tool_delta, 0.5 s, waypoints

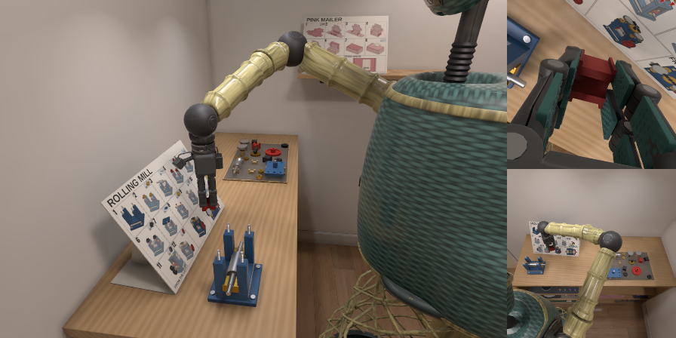R -139 447 736, 0 100 0, -19 0 98, 31. Base. Camera 624, -1 44 90, 100 1 0

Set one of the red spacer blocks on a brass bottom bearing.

R473325463500500531489 B500500500
